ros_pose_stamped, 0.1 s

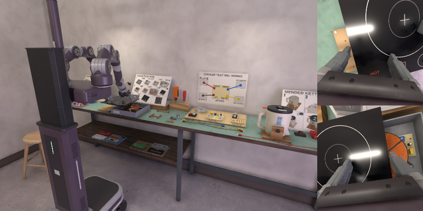R 586 17 111, 50 4 -86, 1 -100 -4, 94. L 541 203 105, 22 -21 -95, -35 -93 12, 94. Base. Camera -789 -1003 575, 85 43 -29, 45 -89 -1
right_pose: {position: {x: 0.5859, y: 0.0171, z: 0.1112}, orientation: {x: -0.965, y: -0.001, z: -0.261, w: 0.022}}
right_gripper: {position: 0.0940}
left_pose: {position: {x: 0.5408, y: 0.2032, z: 0.1048}, orientation: {x: 0.974, y: -0.167, z: 0.128, w: 0.084}}
left_gripper: {position: 0.0940}
base: {forward: 0.0000, left: 0.0000, turn_left: 0.000}

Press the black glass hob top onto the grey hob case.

right_pose: {position: {x: 0.5784, y: 0.0009, z: 0.1144}, orientation: {x: -0.965, y: -0.001, z: -0.261, w: 0.034}}
right_gripper: {position: 0.0937}
left_pose: {position: {x: 0.5337, y: 0.1704, z: 0.1059}, orientation: {x: 0.969, y: -0.185, z: 0.129, w: 0.099}}
left_gripper: {position: 0.0939}
base: {forward: 0.0000, left: -0.0002, turn_left: 0.000}
